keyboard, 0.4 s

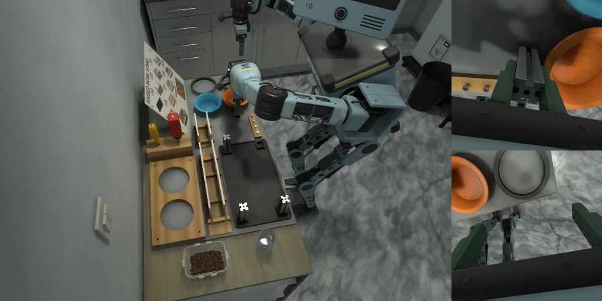R 52 804 1207, 0 100 0, -11 0 99, 110. L 38 952 954, 0 100 0, -3 0 100, 28. Base. Camera 1858, -1 81 59, 100 2 0

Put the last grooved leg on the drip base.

L> d1 r11 s1 x28
